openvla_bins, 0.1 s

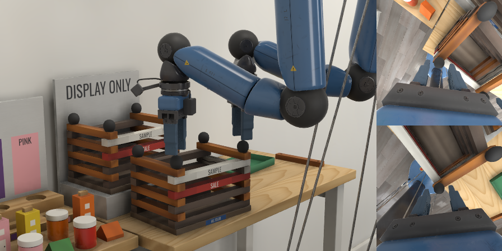R 138 19 1520, 0 98 19, -30 -18 94, 46. L -29 49 1372, 1 98 20, 32 -19 93, 46. Base. Camera 1323, -1 -98 -19

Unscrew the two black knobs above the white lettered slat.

128 132 129 128 128 128 125 129 132 129 128 128 128 124 128 128 128
